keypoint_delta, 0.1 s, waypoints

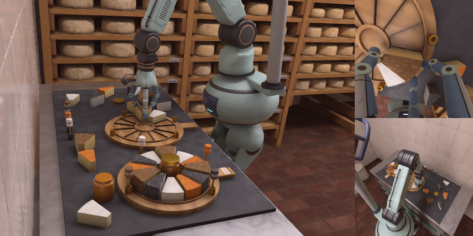R -90 491 1237, -1 100 0, -14 0 99, 74, tips 0 -82 146, 23 13 146, -23 13 147. Base. Camera 1359, 3 39 92, 100 -8 0

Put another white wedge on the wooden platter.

R449463526503501495502501504t500499499i500500500m500500500 B500500500
